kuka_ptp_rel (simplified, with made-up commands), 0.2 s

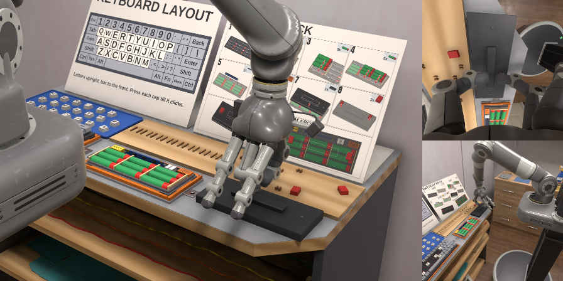R joints -25 59 -49 109 45 56 108, 535 -121 51, -7 0 -100, -100 2 7, 13, tips 0 -19 158, 30 125 157, 0 17 160, -30 121 160. Torso joints 829. Base. Camera -289 -550 589, 76 49 -43, 55 -83 2

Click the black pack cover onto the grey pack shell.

PTP_REL {A1 0.39, A2 0.94, A3 0.66, A4 -0.52, A5 0.90, A6 -0.50, A7 -0.08}
GRIP(22.2)
SET_thumb({thumb_x 0.0, thumb_y -2.6, thumb_z 0.0})
SET_middle({middle_x 0.0, middle_y 1.9, middle_z 0.0})
SET_ring({ring_x 0.0, ring_y -1.1, ring_z 0.9})
